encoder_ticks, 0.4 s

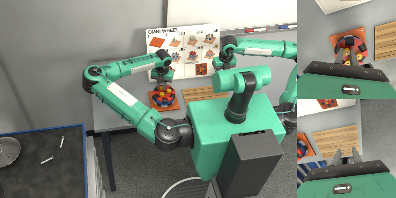R joints 98 40 -89 117 -83 92 -103, 495 -133 155, 1 0 -100, 0 -100 0, 35. L joints 101 44 -104 114 94 -81 44, 521 178 90, 0 0 -100, -43 -90 0, 21. Torso joints 565. Base. Camera -615 450 1362, 64 -11 -76, -17 -99 1
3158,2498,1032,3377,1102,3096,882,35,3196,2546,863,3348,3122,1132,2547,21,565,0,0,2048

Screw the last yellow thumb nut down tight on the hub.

3157,2498,1031,3377,1100,3095,881,35,3176,2546,884,3344,3114,1117,1916,14,566,0,0,2048
